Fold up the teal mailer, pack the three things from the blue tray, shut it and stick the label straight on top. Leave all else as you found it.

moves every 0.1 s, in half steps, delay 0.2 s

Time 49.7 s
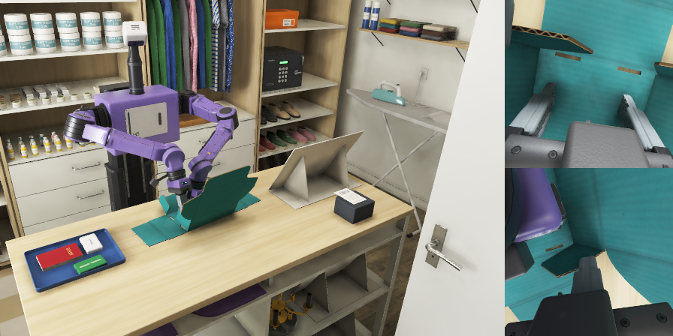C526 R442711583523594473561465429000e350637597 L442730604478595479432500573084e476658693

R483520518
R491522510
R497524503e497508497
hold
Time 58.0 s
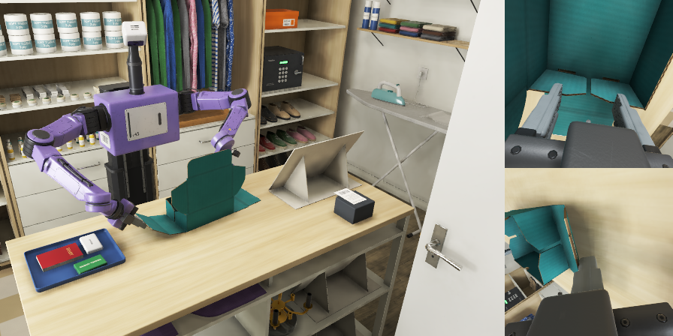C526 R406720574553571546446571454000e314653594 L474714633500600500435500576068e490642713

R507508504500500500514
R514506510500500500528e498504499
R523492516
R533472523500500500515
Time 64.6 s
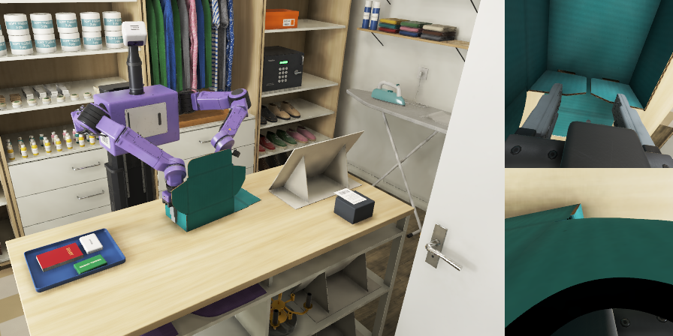C526 R432729596500600500424500435014e362631604 L474714633500600500435500576068e490642713

hold
L501500502500498500500
L507482506500492500460
L518476517500470500460e506478524
L534478528499448502460e509474536
Re497506495 L546490537500428500472e512478542
L553498541502418501500e511478544
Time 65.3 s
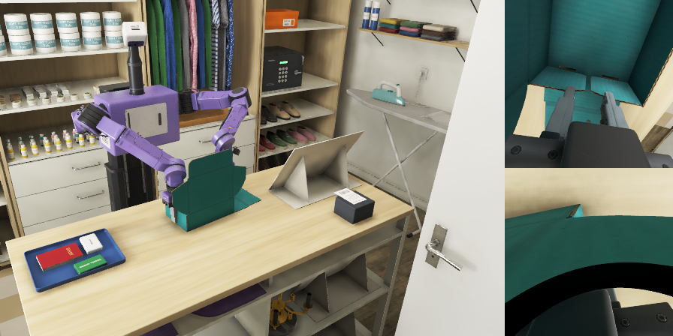C526 R432729596500600500424500435014e362631604 L475712634500600500430500572028e490640715

L555502543502414501500
L557506544501414502500
L560514547500414500500
L565526552500412500500e510494550
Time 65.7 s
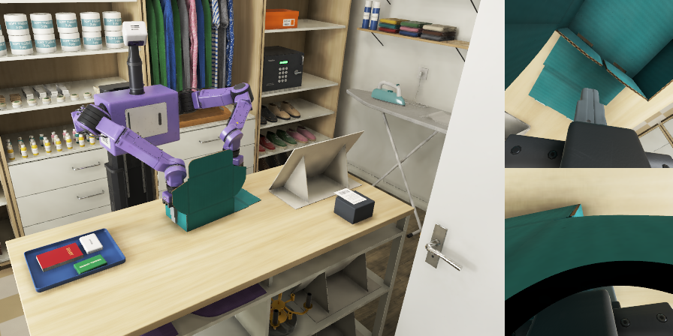C526 R432729596500600500424500435014e362632604 L484710641500600500405500533000e492637723

L570540558502412501500e511504551
L575552561502414501500e511510551
L575560561502418501500e510514548
L571566558500424500500
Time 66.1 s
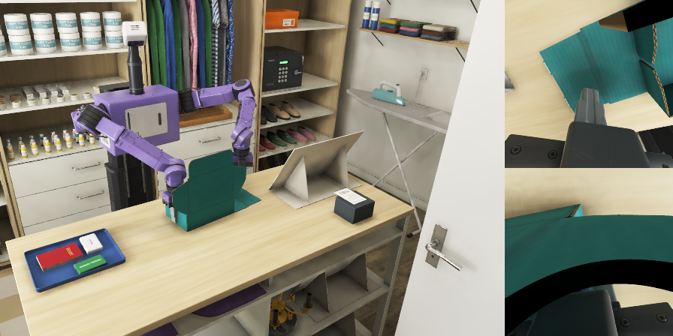C526 R432729596500600500424500435014e362632604 L494713651500600500402500480000e494636731

L551570542500446500500
L529572524500470500500
L511558507
L504542501
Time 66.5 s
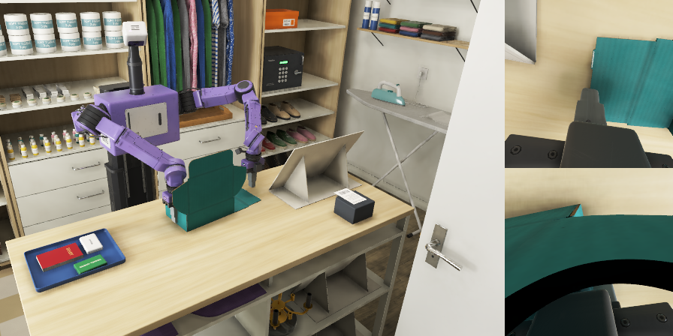C526 R432729596500600500424500435014e362632604 L507724661500600500421500438000e495639738

L501522498
hold
hold
hold
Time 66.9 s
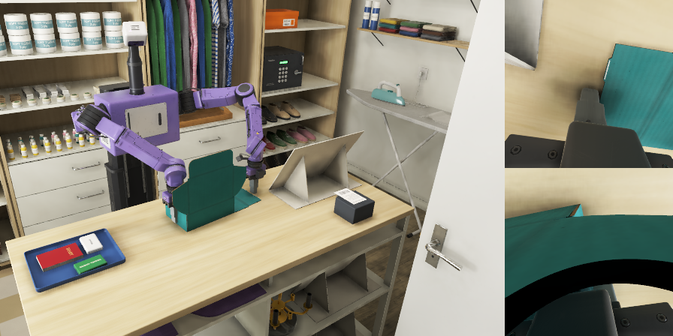C526 R432729596500600500424500435014e362632604 L508731662500600500424500435000e496642737

hold
hold
L503504497
L503506497
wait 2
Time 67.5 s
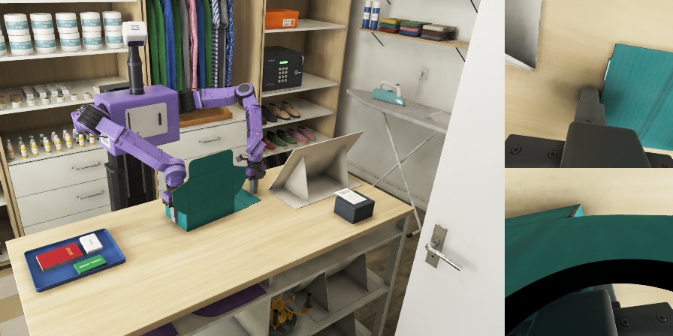C526 R432729596500600500424500435014e362632604 L508732662500600500424500435000e496642737

hold
R500512500500500500490 L501506496
L498508491501500498500
L495506488
L493506488
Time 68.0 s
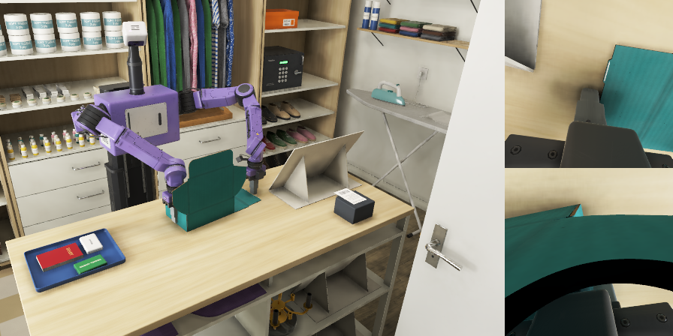C526 R432729596500600500424500435014e362632604 L508732662500600500424500435000e496642736

L494506490
L495504495499500502500
L497502495497500505500
L497498495491500510500
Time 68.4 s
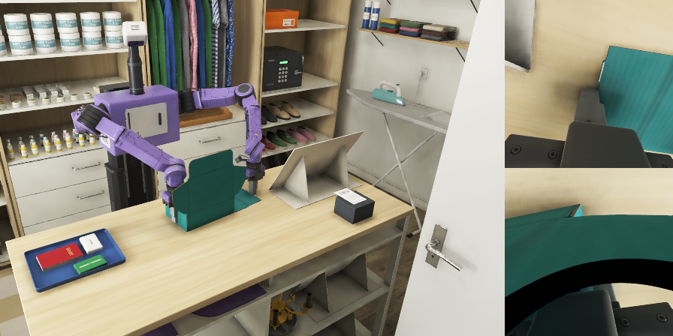C526 R432729596500600500424500435013e362632604 L507732660501600500424501435000e496642735

L497494495488500513500
L497488495485500519500
L496480493479500523500
L494472492473498532500e506524555
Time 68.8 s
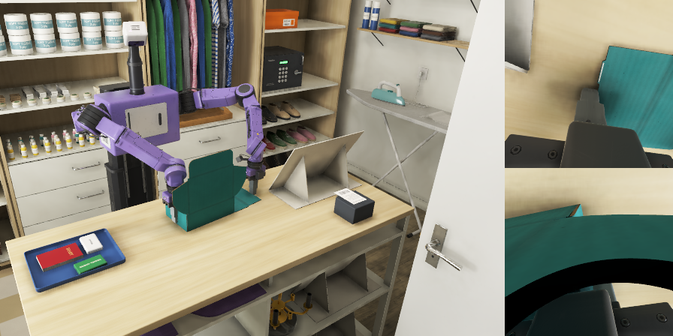C526 R432729596500600500424500435013e362632604 L507731660496600497424495435000e496643737

L490464489464498542500
L487462486455498552500
L486466484450500557500
R502512501502500501500 L484472481450500555500
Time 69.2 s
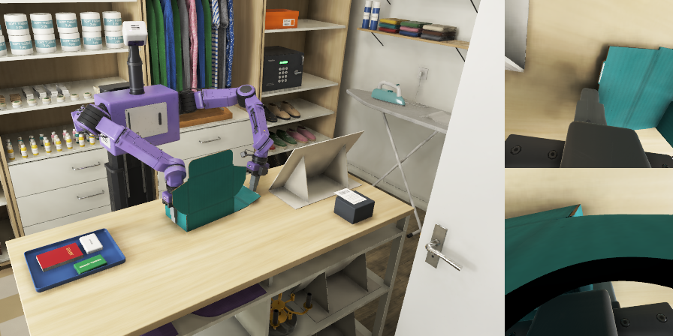C526 R432729596500600500424500435013e362631604 L506727660479596483427473437000e497646745

L481482478462500542500
L479490476474498528500
L484496481
hold
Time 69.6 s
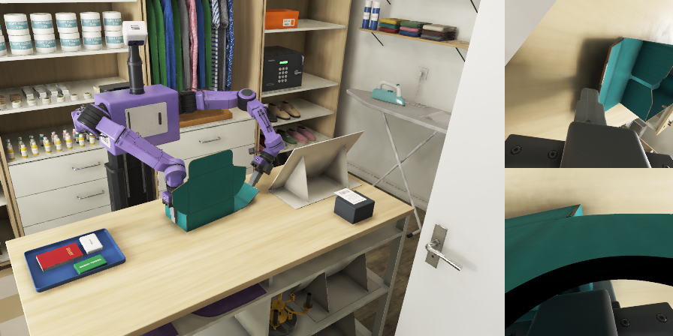C526 R432729596500600500424500435013e362631604 L503721657451577459442436450000e497653752

hold
hold
L495508495500500500514
L489506489500500500528
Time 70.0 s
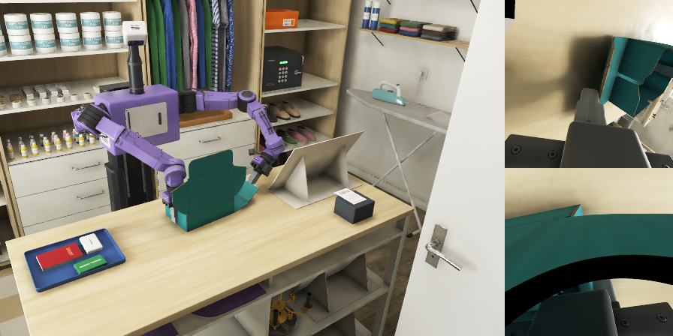C526 R432729596500600500424500435013e362631604 L501720655447571454446430454000e497654752

L480492480
L474472474500500500514
L464458466
L450456456500500500514e501486488
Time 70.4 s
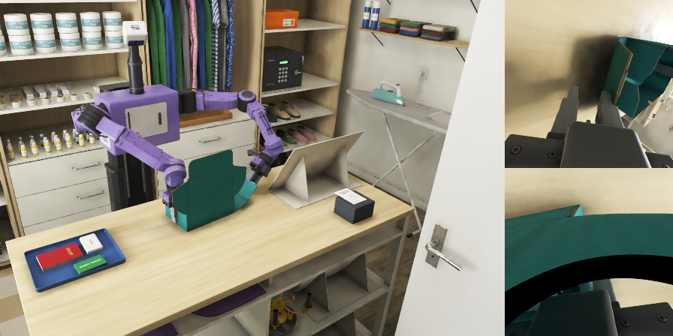C526 R433729596500600499424500435013e362631604 L499720654447571454446430454028e497654751

L442466447
L440474445500500500509
L442486447
L442496447
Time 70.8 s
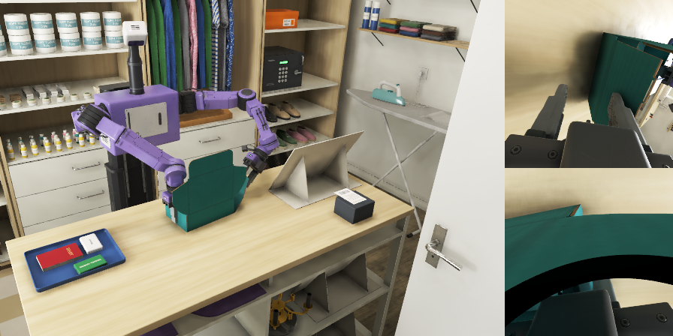C526 R433729596500600500424500435013e362632604 L492712647447571454446430454055e497652750

L443508450502500499500
L446512453506500493485
L453514459512500487500
L460512465518502480500
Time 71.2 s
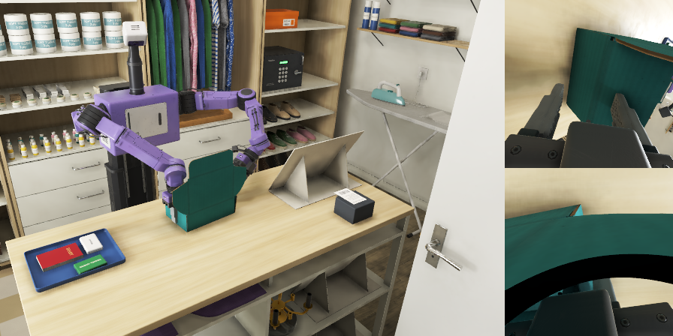C526 R433729596500600500424500435013e362632604 L482710638447571454446430453064e497650743

L470516473523502475500
L480518480524500471500e484456444
L489524489524500471500
L495524495524500471500
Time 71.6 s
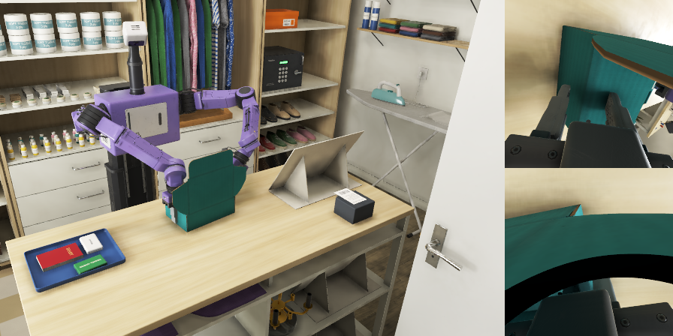C526 R432729596500600500424500435013e362632604 L474712632455580461439440448049e496644733

L501524496524500473500
L502526499521500475497
L504528499521500475500
L504528501521500475497
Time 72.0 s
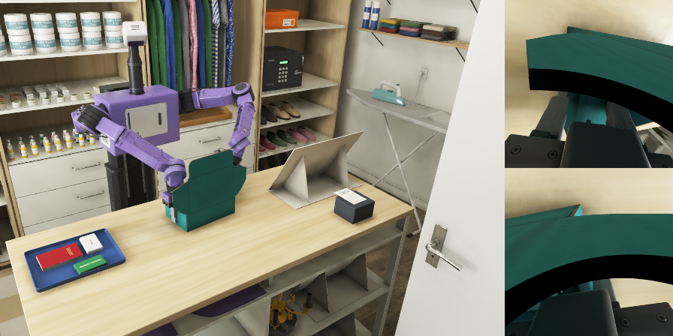C526 R432729596500600500424500435013e362632604 L472715631469591473431459441049e493638724

L506528502523500477500
L505530503523500477500
L505536503527500470500e463486438
L505540503533500463507
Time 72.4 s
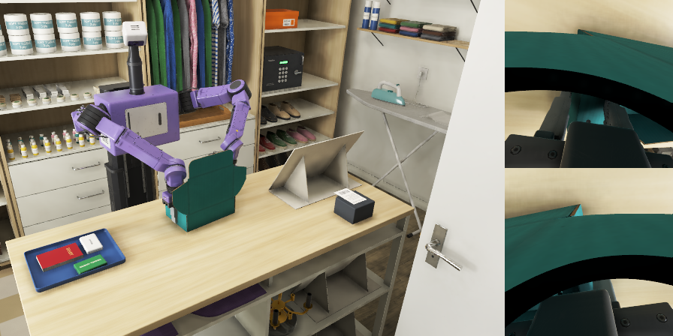C526 R432729596500600500424500435013e362632604 L473719631483597485426477437044e488633716

L507542504535500462500
L507536504532500465496
L507524504521500477500
L509512504507500489491
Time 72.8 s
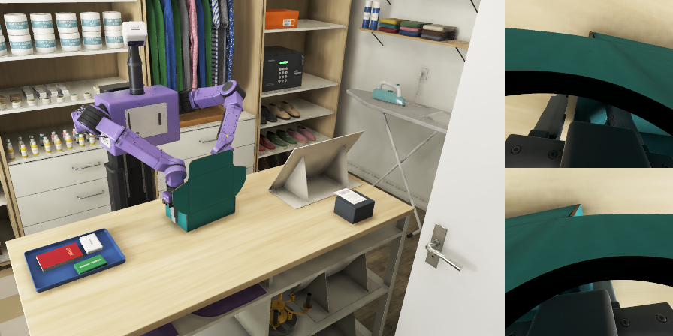C526 R433729596500600500424500435013e362632604 L474724632502600502424503435051e480631703

L507506504498500501500
L507504504495500505490
L507504504494500507500
L505504503494500507490
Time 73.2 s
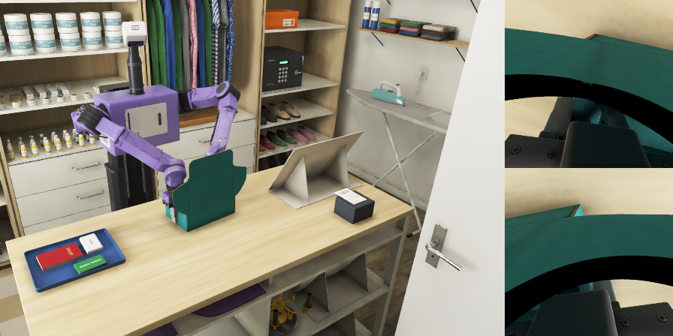C526 R433729596500600500424500435013e362632604 L474727632511599509425514436037e476631699

L506502502494500507490
L504502501494500509490
L504502499494500509490
L502504501494498507491
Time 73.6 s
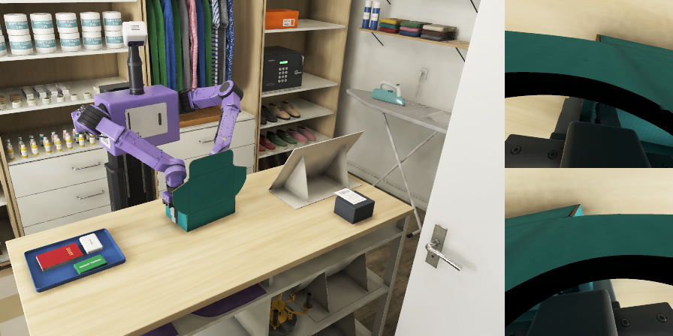C526 R433729596500600500424500435013e362632604 L475726633505600504424507435022e479631702

L502504501497500503493
L502502501499498502493
L502502499500500500493
L502502499500500500493
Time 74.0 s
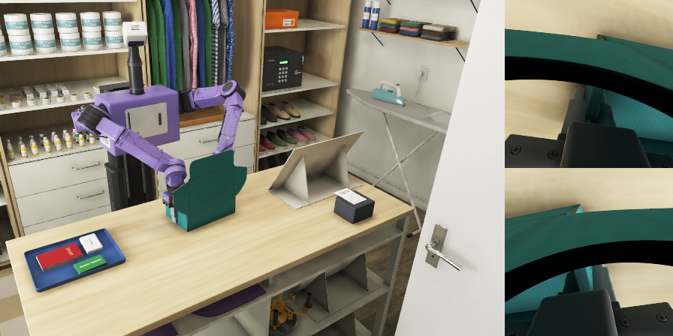C526 R433729596500600500424500435013e362632604 L475726633500600500424501435013e482632706

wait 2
L501502498500498500507
hold
L500506500
L500510500
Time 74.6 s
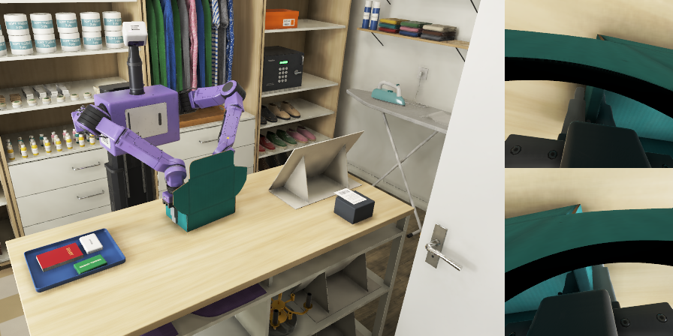C526 R433729596500600500424500435013e362632604 L475726633500600500424501435013e482632705

L500514500500500500500
L501516498
L502520501
L502522501e506510502
L502524501
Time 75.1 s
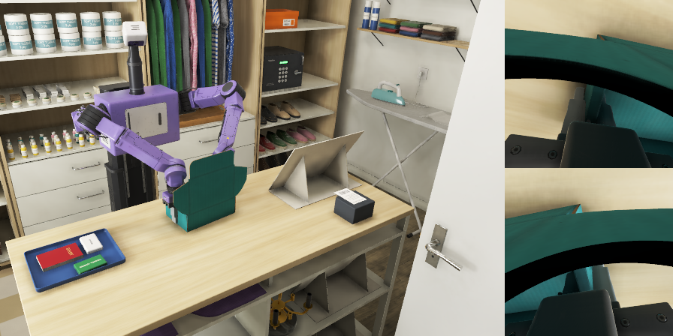C526 R433729596500600500424500435013e362632604 L475726633501600500424500435014e482632705

L502526501502500501507
hold
L500522500
L500516500
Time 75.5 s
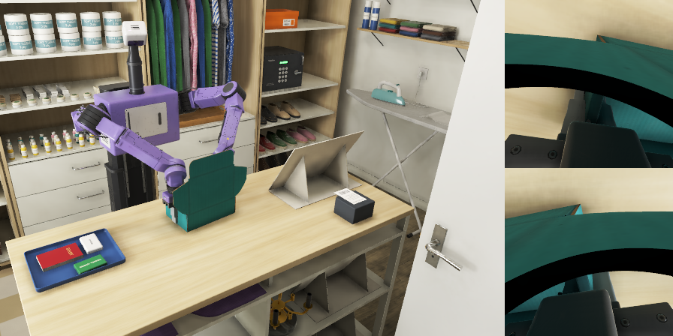C526 R433729596500600500424500435013e362632604 L475727633501600500424500435014e482633705

hold
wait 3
R502504499 L502504499500500500500
hold
hold
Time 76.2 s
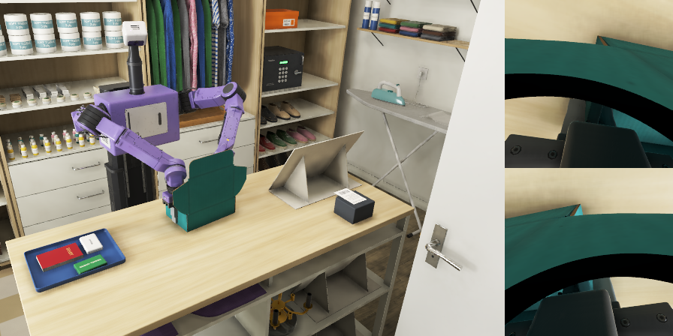C526 R433729596500600500424500435013e362632604 L475728633501600500424501435014e482633705

hold
hold
hold
R498504499500500500513 L498504499500500500512
hold
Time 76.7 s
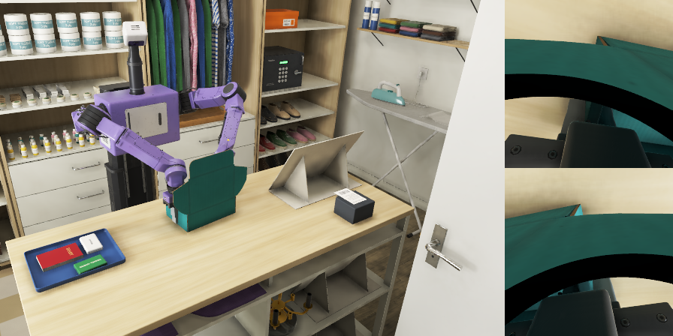C526 R433729596500600500424500435013e362632604 L476728633501600500424501435014e482633705

hold
R500502500 L500502500
R499492502 L499492502
R499474504 L499474502
R499440504 L499440502
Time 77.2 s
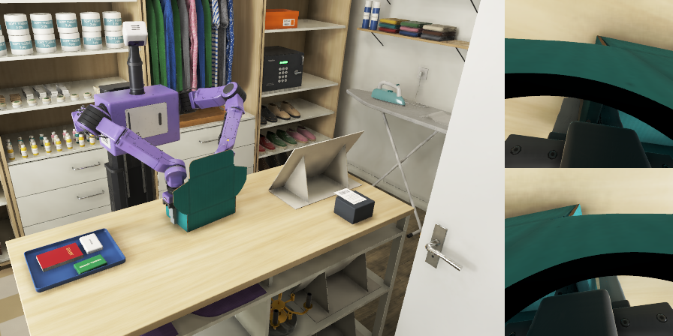C526 R433729596500600500424500435026e362632604 L476729633501600500424501435026e482633705

R498404501e473448509 L499402502e496450530
R486386492500494500540e455444507 L505382505499512504514e503450544
R462388478502482501540e435452497 L515384512496536507500e514466557
R435416456502468499540e411470485 L528402520494560509500e526486565
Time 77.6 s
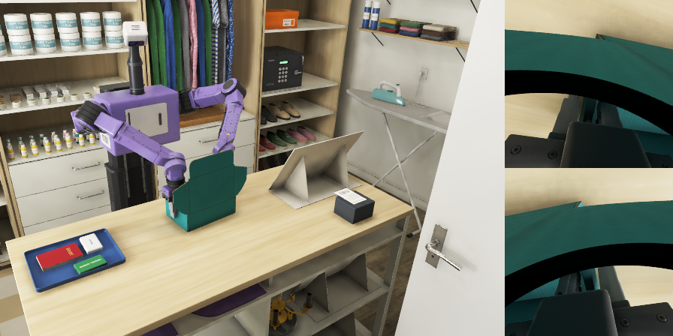C526 R433720596500600500424500435026e359626605 L476720633501600500424501435026e482628708

R405454436502454499529e387494472 L538424522489578510500
R386484422503444497500e372514468 L543440526487586511500
R375500417503440497500e369528472 L543450526485590510500
R373504417501440496500e371536480 L544450528483590508500
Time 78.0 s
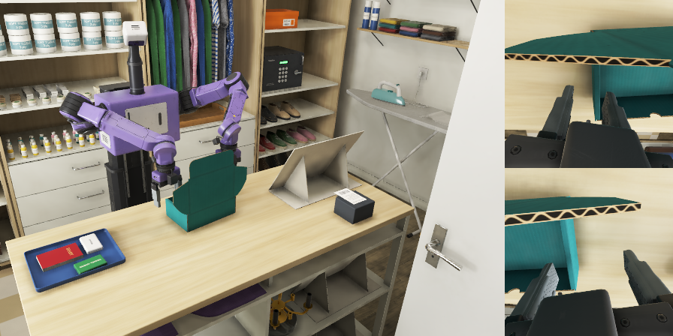C526 R423704590501600501435501424094e345621603 L480701636496600496408495460040e486625718

R373504417501440496500e376542490 L544450528480588505500
R373504417499440496500e383546498 L548452521478588505500
R373504417499438496500e393548505 L552458506476588504500
R373504417499438496500e402548511 L562468475474584504500
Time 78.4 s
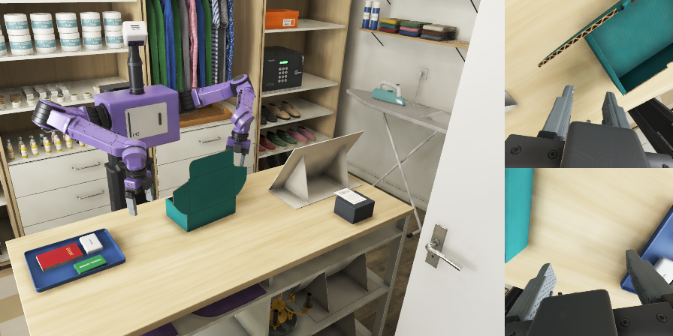C526 R402703576504600503467504406094e322627598 L487691640487599491402488514040e491630729

R374506415499438496500e413546516 L573484436475578502500
R374504415499440496500e423546519 L553500417479562501500
R372506414499440496500 L510516416486540498500
R371506416498440493500 L471524430
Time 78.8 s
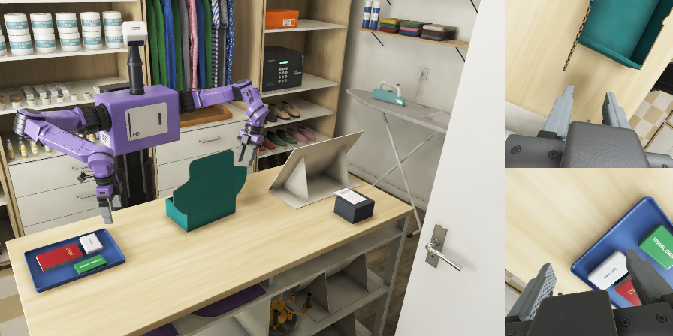C526 R380703562506600504504504400094e304636600 L498684638478596485422492562040e493635728

R371504418498440493500 L452524446497506497500
R383518428498446493500 L458518464498500499496
R404542440497456495500 L475512479498500499500
R435564458499468498500 L492508492498500499496
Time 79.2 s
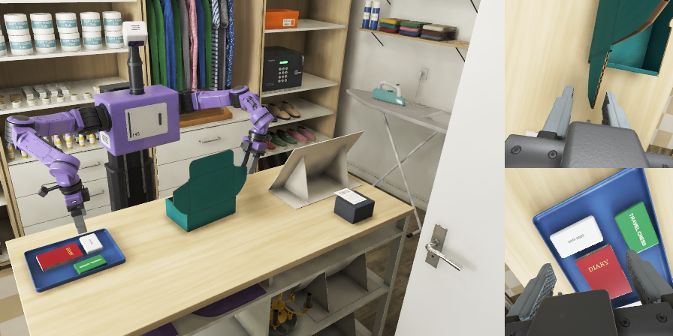C526 R358703547509599506539502408094e294643603 L497687625475596484435496576040e489639715

R465572476
R486558490 L502504501500500500496
R494534498
R498514499498500501500 L500502500500500500496
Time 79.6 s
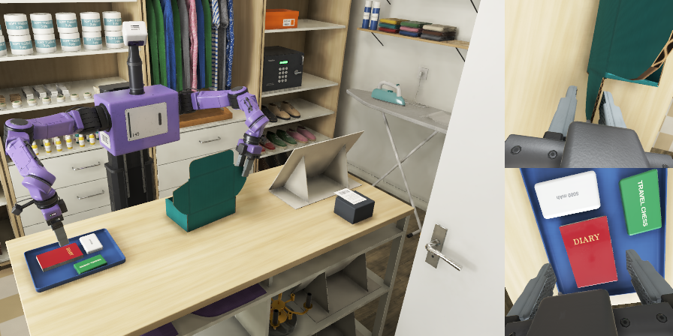C526 R345712538510599508558501419094e293646603 L494689622476595483435497576032e489639713

hold
L499502502500500500496
hold
L499502502500500500496
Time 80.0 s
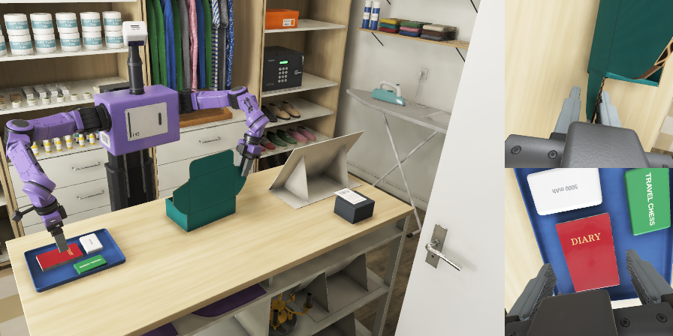C526 R344716538510599508559500419094e293647603 L494689622475595483435497576024e489639713

hold
R498500501 L500502500500500500496
hold
L500502500500500500497
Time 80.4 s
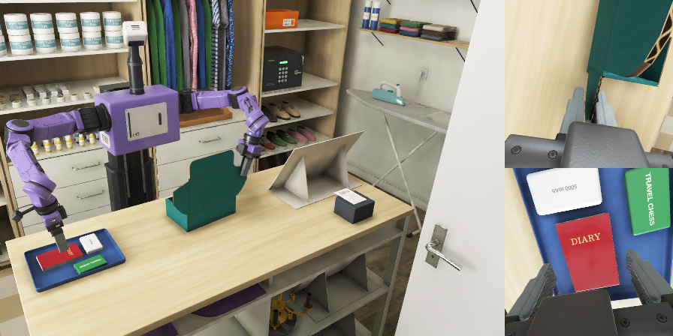C526 R344716538509599507559500419094e293647603 L494689622475595483435497576016e489639713

hold
L500502500500500500497
hold
R500506500
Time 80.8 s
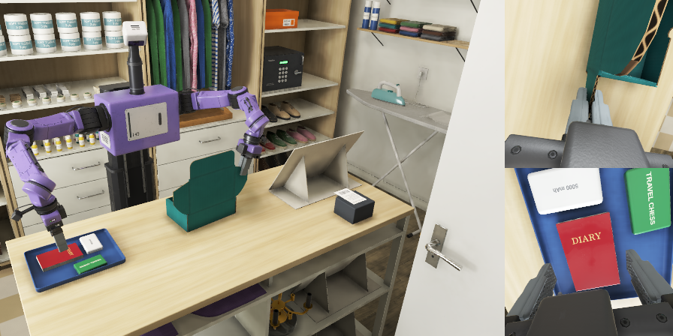C526 R344716538509599507559500419094e293647603 L494689622475595483435497576008e489639713

R499524498500498500500
R495546497500496500500
R495558497
R497558497
